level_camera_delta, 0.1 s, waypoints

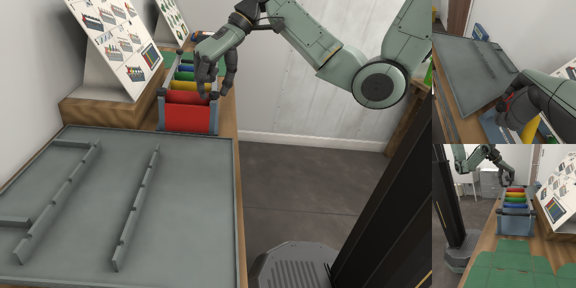R 15 275 660, 0 100 0, -88 0 -47, 22, tips 19 27 148, 20 85 150, 8 52 90, -13 48 79. Base. Camera 1268, 4 55 83, 100 -8 0

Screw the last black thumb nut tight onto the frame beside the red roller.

R501500501502500501494t500504500i500495500m500500500r500500500 B500500500
